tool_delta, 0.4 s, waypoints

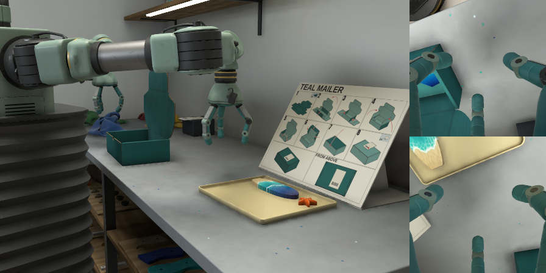R 55 204 1127, 0 100 0, -93 -1 36, 93, tips 0 -55 147, 47 28 146, -47 28 146. L -383 180 1625, 1 100 0, -62 0 78, 71, tips 0 44 147, 38 -22 147, -37 -22 147. Base. Camera 330, 0 18 98, 100 0 0

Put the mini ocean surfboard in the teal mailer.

R520384510501500516501t500500500i500500500m500500500 L500500500500500500501t500500500i501499500m500500500 B500500500
